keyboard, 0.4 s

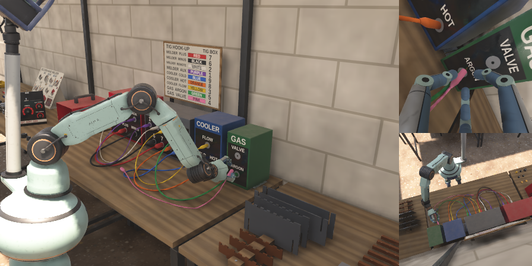R 131 680 1466, 50 34 80, 82 -47 -32, 36, tips 0 -26 146, 23 13 146, -23 13 146. Base. Camera 782, 0 33 94, 100 -1 0

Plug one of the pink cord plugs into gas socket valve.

> f11 w2
